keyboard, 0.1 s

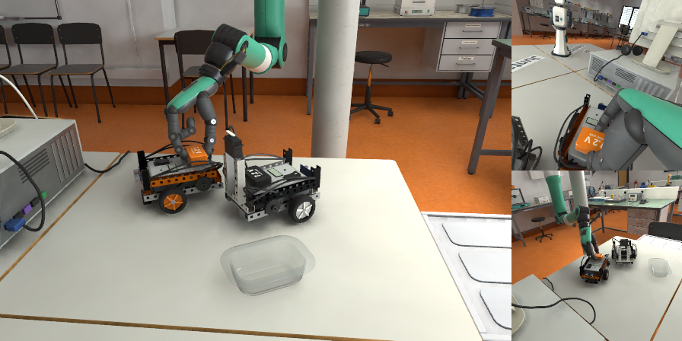R -147 370 854, 12 94 -32, -94 0 -34, 20, tips 21 28 153, 23 83 154, 9 55 81. Camera 479, -1 45 90, 100 2 0

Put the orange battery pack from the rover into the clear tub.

> r3 x15
